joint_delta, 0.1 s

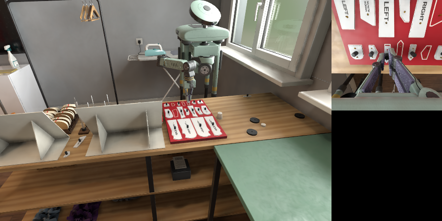R joints 108 97 -74 140 -73 95 31, 467 -180 60, 0 0 -100, 5 -100 0, 9. Torso joints 553. Base. Camera 1706 -428 666, -87 5 -49, 8 100 -4

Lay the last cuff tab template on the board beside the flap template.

R500499497501496499501491 B500500500
